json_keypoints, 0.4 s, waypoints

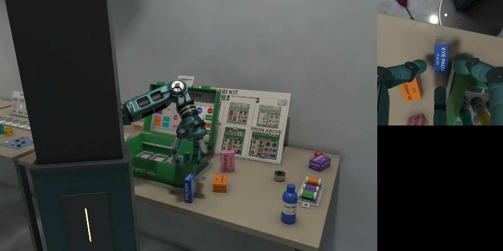R 50 -296 927, -13 5 -99, 81 58 -7, 43, tips 0 -30 152, 26 15 152, -26 15 152. Base. Camera -899 -193 1391, 94 -10 -33, -11 -99 -3
{"arm": {"points": [64.6, -301.8, 1046.3, 24.0, -314.1, 929.7, 75.2, -277.1, 925.1], "thumb": [0.0, -30.2, 152.4], "index": [25.8, 14.9, 152.0], "middle": [-25.9, 14.9, 152.4]}, "base": [0.0, 0.0, 0.000]}

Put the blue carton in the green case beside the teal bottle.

{"arm": {"points": [64.2, -301.3, 1004.1, 23.3, -312.9, 887.5, 75.2, -276.8, 882.9], "thumb": [0.0, -30.3, 152.3], "index": [25.9, 14.9, 151.9], "middle": [-26.0, 15.0, 152.3]}}
